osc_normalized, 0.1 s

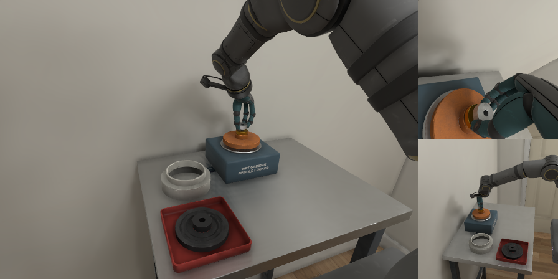R 594 -48 135, -1 3 -100, 50 -86 -3, 23, tips 13 21 104, 18 57 105, 3 57 105. Base. Camera 25 270 374, 85 -33 -41, -35 -94 2

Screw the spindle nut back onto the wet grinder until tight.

[-0.001, -0.003, -0.004, 0.000, 0.007, -0.312, 0.81, -0.008, 0.009, -0.003, 0.005, 0.006, 0.000, 0.000, 0.000, 0.000, 0.000, 0.000, 0.000]
